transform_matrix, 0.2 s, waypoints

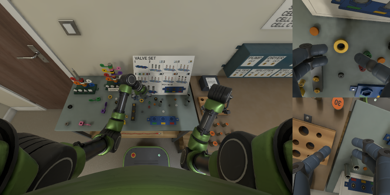R 384 -390 914, 0 0 -100, -38 93 0, 38, tips 0 -28 145, 12 27 147, -12 27 147. L 511 35 817, 0 0 -100, -1 -100 0, 43, tips 0 30 129, 12 -30 130, -12 -29 131. Base. Head 0 60. Camera 100 -1 1551, 50 0 -87, 0 -100 0
right matrix: -0.925 -0.379 0.000 0.384 -0.379 0.925 -0.004 -0.390 0.001 -0.003 -1.000 0.914; gripper: 0.038; thumb: 0.000 -0.028 0.145; index: 0.012 0.027 0.147; middle: -0.012 0.027 0.147
left matrix: 1.000 -0.008 -0.003 0.511 -0.008 -1.000 0.001 0.035 -0.003 -0.001 -1.000 0.817; gripper: 0.043; thumb: 0.000 0.030 0.129; index: 0.012 -0.030 0.130; middle: -0.012 -0.029 0.131
base: 0.000 0.000 0.000
head: -0.001 1.047

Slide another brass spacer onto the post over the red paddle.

right matrix: -0.925 -0.381 0.007 0.384 -0.381 0.925 -0.001 -0.390 -0.006 -0.004 -1.000 0.915
left matrix: 1.000 -0.009 0.003 0.512 -0.009 -1.000 -0.002 0.036 0.003 0.002 -1.000 0.786; thumb: 0.000 0.030 0.128; index: 0.012 -0.029 0.130
head: -0.005 1.044
